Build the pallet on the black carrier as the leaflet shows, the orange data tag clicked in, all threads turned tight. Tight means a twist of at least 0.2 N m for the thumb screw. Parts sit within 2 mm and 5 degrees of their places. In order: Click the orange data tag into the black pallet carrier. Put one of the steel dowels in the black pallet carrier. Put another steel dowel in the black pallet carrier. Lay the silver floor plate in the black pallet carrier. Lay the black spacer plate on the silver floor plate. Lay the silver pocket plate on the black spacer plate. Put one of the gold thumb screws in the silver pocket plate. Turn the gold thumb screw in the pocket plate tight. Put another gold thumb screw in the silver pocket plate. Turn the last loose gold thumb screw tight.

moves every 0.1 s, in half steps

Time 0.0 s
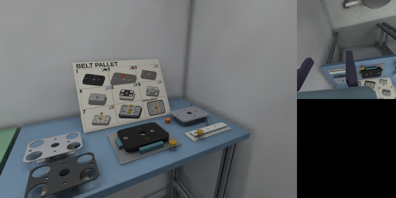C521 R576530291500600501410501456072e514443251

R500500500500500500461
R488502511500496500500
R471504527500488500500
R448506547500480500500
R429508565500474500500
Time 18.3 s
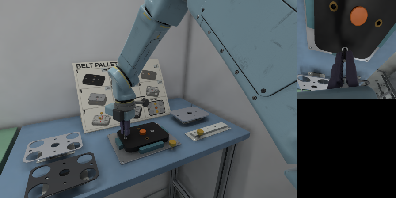C521 R483579373500600500583500445006e520474325

R500520500
R500514500
R500506500
hold
hold
R501502499500500500513
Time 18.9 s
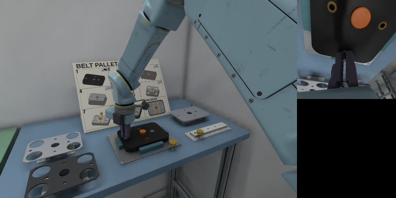C521 R483581373500600500583500445006e519475326

R505502497
hold
hold
hold
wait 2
R500476500
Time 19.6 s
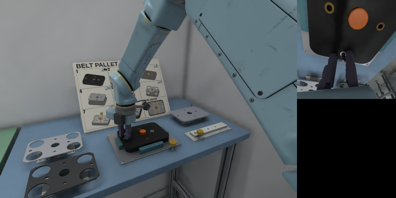C521 R483582373500600500583500445020e520475326

R504456504
R523452523505498497500
R544462547508496494500
R564470570512494492500
R577476584516492490500e519502509
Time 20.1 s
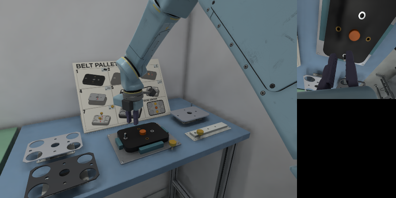C521 R492571382503600506585500447020e525471324

R585482591518492489500
R586488592518492489500
R589492592519492490500
R588494594519492490500
R586496592519492490500
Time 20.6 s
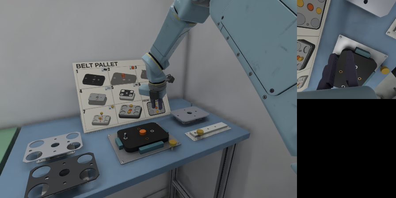C521 R516567407512596524589500454020e532475330

R587500595521492489500
R586502592521492492500
R586502592521492492500
R586504592521492492500
R585508594521492492500
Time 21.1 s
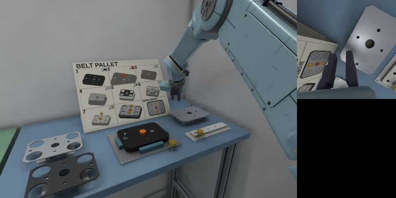C521 R540567433518589542592500461020e542487339

R585514594522492493500
R585518591522492493500
R577524584519494493500
R570532575518494495500
R547536552513496498500
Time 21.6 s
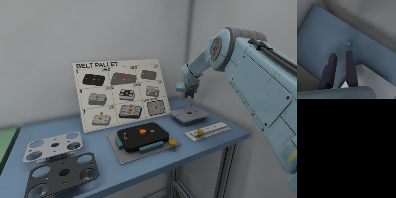C521 R562573456520579558594500467020e553509349

R525532530507498498500
R507520514504498498500
hold
hold
hold
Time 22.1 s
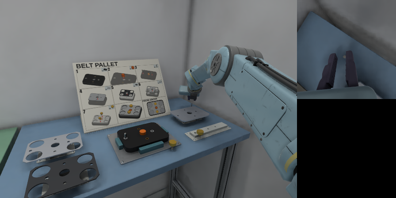C521 R566577460521576561595500468020e555516351

hold
R500500500
R500508500
R500522500
R499532499
R499532499
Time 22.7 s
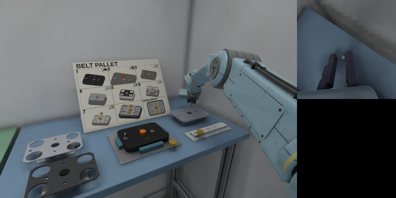C521 R566582460520576561595500468020e554518351

R499526499500500500493
R496512502
R496502502
hold
R500500500500500500488
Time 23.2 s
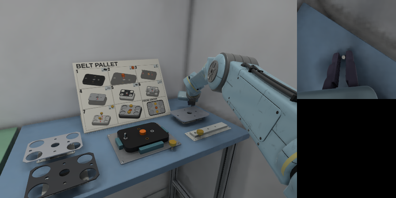C521 R565585460520576561595500468011e554521352

hold
hold
hold
hold
hold
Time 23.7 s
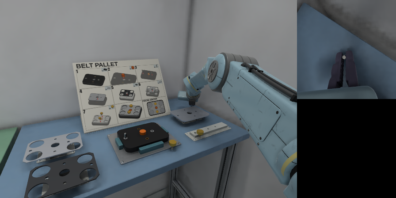C521 R565585460520576561595500468006e554521352

R495478493
R488456484500502500500
R469450462500508500500
R453458445500512500500
R439464427499514499500
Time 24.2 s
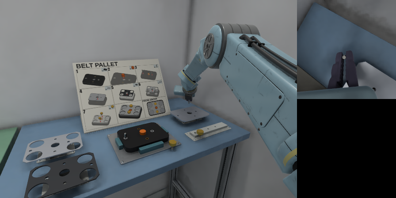C521 R557574451524576560593500463006e547504347

R434470412499518499500
R427478404500520500500
R425486404500520500500
R426492405499520499500e393454443
R423494403499520499500e394462439
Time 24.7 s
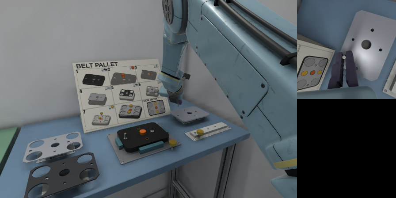C521 R538569425534576555585501447006e521484333

R423496400499522499500e401470437
R426500403499522499500e408478435
R425506404499520499500
R423510403500520500500
R428514407499518499500
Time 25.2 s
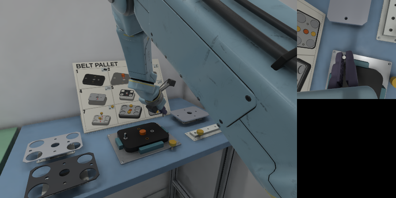C521 R517570398543577547573501432006e496477315

R434518415499518499500
R449522434500514500500
R466526457500508500500
R483520480499504499500
R494508495
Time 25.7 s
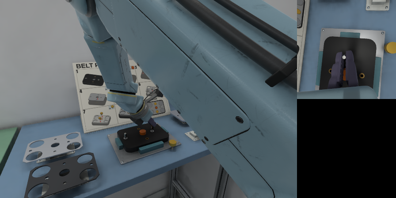C521 R508575386548577543566500425006e485479306

hold
R499500499
hold
R499502499
R500506497
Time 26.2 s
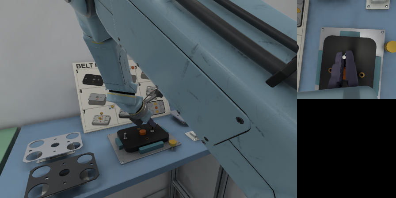C521 R507576385548577543567500425006e485479306

R500510497
R500508500
R500510500
R500514500
R500516500
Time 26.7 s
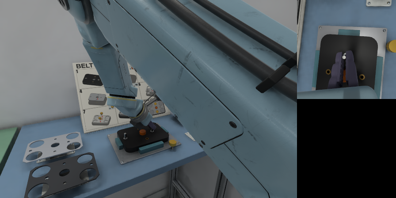C521 R507579385548577543566500425006e484481307

R500516500
R500510500
hold
hold
R503502497500500500513
R504502496
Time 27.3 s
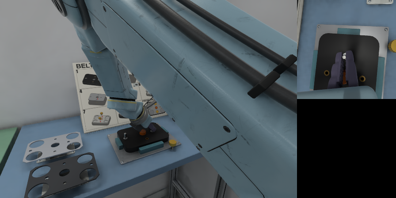C521 R507580385548576543567500425009e483482307

hold
hold
hold
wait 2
R500478500
R504458501499502501534
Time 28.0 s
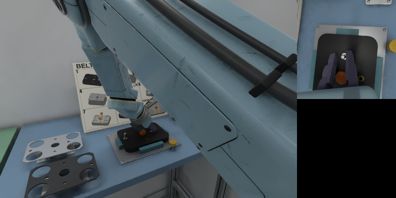C521 R508579385548576543567500425019e484481306

R522454511493504507500
R541466523489506512500
R562476533484508518500e576472541
R572486537482510524500e585482549
R578492542482512524500
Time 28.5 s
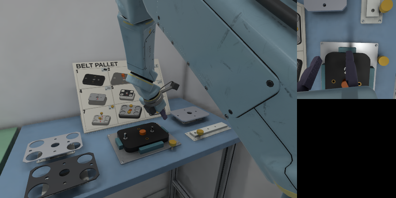C521 R520570391540586531561500421053e502472314

R579496543482512524500
R578498542482512527500
R584504544482512529500
R588508548481512531500
R590516550482514532500
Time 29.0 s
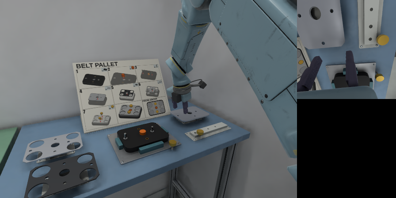C521 R543571403519598511552500415053e533476330

R587524547483514531500
R569530537486510525500
R541534523491506516500
R518526510496504507500
hold
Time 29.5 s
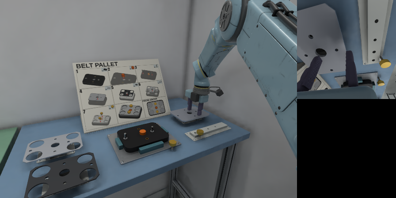C521 R558577411500600500545500411053e552489340

R501502501
hold
hold
R501510499
R501524499501500499497
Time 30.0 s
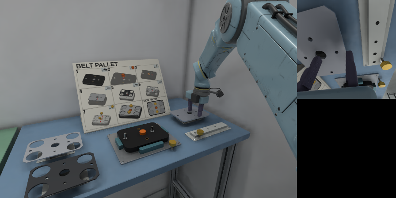C521 R559580412500600500545500411053e552489340

R501526501
R500512503
hold
R499500501
R499500501500500500460
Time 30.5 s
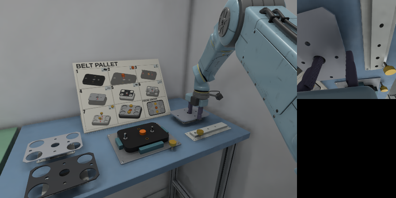C521 R559582412501600501545500410048e552491341

R500500500500500500460
R500500500500500500460
R500500500500500500490
R500500500501500501490
R500500500501500501490
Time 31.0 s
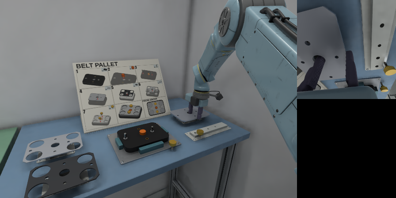C521 R559582412500600501545501411046e552491341

hold
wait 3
R493478493
R482456484
R455446466
R429452445e453432456
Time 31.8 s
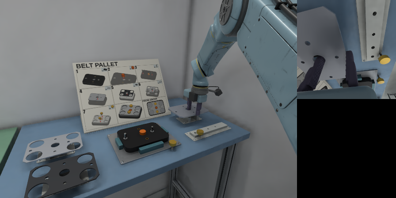C521 R554575408500600501544501410046e549484337

R412464430500498500500
R406476425
R407486424
R403492422
R403496422
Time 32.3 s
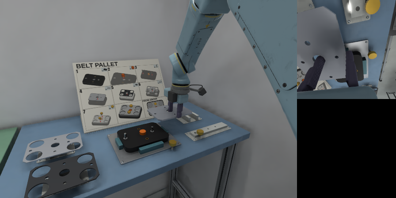C521 R531570390500600501545501411046e535468324

R405502424499500501500
R411508429
R420512437500498500500
R442516454
R464518471e471502493
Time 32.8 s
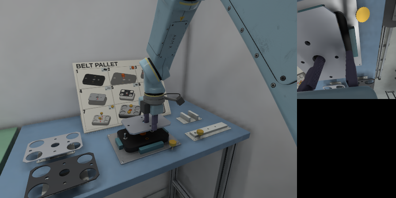C521 R506572370500600500546500411046e523464316

R485512487e483504498
hold
hold
R500498500
hold
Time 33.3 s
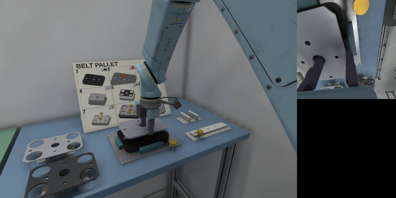C521 R504574368500600500546500411046e521464315

R500506500
R501512501501500501500
R501516501
R501514501
R499514501
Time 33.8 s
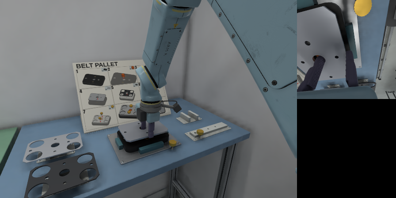C521 R504577368500600500545500411046e521466317

R499512501
R500508500
hold
hold
hold
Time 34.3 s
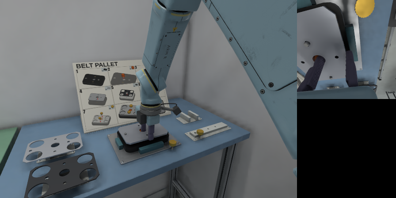C521 R504579368500600501546501411046e520467318

R500500500500500500510
R500500497500500500507
hold
hold
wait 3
R494482495500500500481
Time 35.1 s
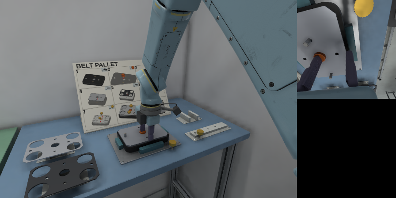C521 R504579368500600501546501411053e520466318

R484468485
R457466467
R430474449
R414484434
R408492429
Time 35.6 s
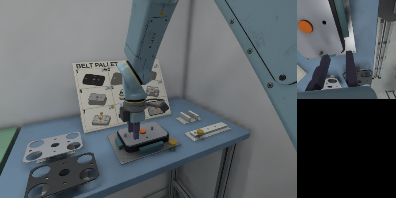C521 R490572357499600501546501411034e514461308

R406500428499502499500
R406508428e441502458
R411516432
R423524440
R448528459
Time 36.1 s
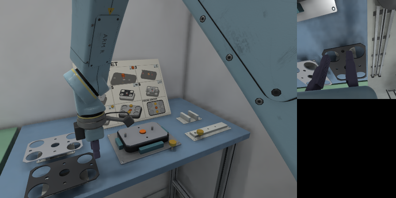C521 R465575339500600500545500411034e499462298

R470528479
R488518492
hold
hold
R500500500
R500502500
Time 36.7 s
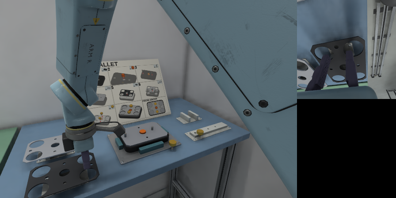C521 R461579336500600500545500411034e496465299

R499514501
R499524501503502500494
R496518504
R496506504500500500500
hold
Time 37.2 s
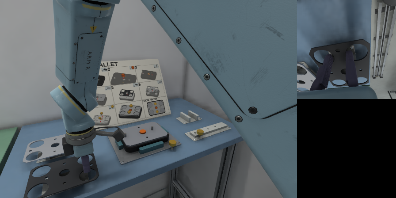C521 R460583337500600501544501410028e494467300

hold
R500500500
R500500500500500500472
hold
R500500500
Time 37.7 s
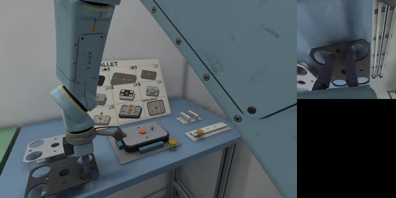C521 R460583337500600501544501410025e494467300

hold
hold
hold
hold
hold
R502482504500508500500
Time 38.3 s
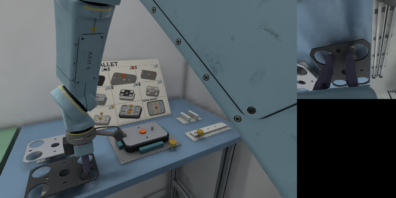C521 R461582337500600501544501410024e494467300

R505466510500520500500
R511464518500538500500
R516474525500554500500
R516482527500562500500
R515486529500564500500
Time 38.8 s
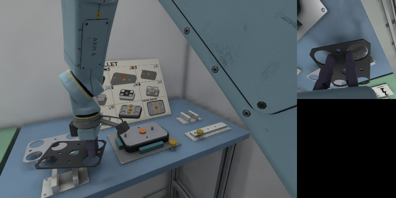C521 R464575343500600501499501400024e495464297

R515490529500564500500e487504494
R516492530500564500500e486506495
R516492530500564500500e489508498
R517494529499564499500
R516494527499562499500
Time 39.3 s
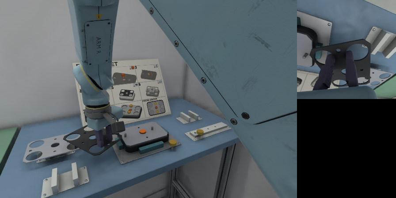C521 R469573351500600500441500419024e492466296

R515496529500562500500
R516498530500564500500
R516498530500562500500
R516498527500562500500
R516500527501564499500
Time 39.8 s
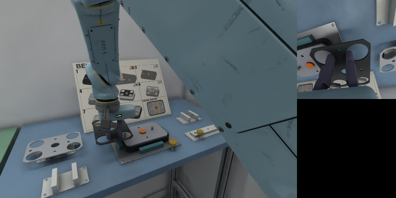C521 R473572358500600500407500463024e489469298

R516500530501564499500
R516500530500564500500e479522506
R517500529500562500500e479524506
R516502527500562500500e482522508
R515502529500564500500e482524511
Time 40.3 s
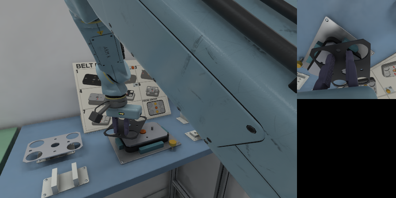C521 R477572366500600500403500523024e484475299

R516502530500564500500
R517504529500562500500
R517506529500562500500
R516506527500562500500
R514508526500560500500
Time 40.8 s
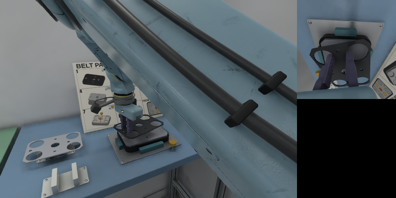C521 R482573375500600500439500579024e480482303

R513510522500546500500
R508510515501530499500
R505506507500516500500
R501502501
hold
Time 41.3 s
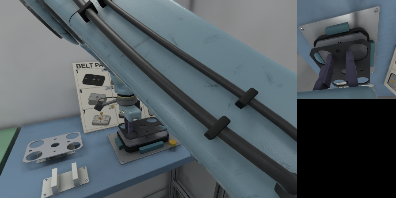C521 R484575378499600500456500590024e478487306

hold
R500504500501500499500
R499508501
R499512501
R500512500
R500512500
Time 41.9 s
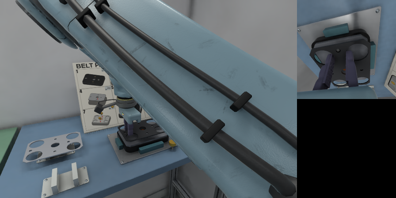C521 R484577378500600501456499590024e477488306

R500514500
R500514500
R501512499e492512501
R500508500
hold
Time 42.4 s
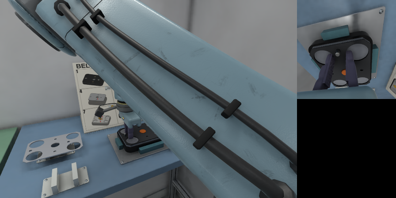C521 R484580378500600501456499590024e476490307

hold
hold
R497502503500500500510
R498502506
hold
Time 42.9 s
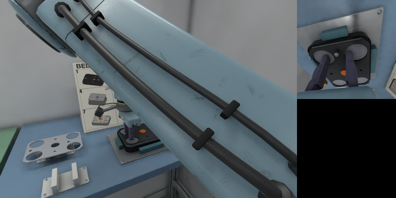C521 R483580379500600501456499590035e476491307

hold
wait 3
R496488499500492500500
R490474499500480500500
R480472496500464500500
R474480493500448500500
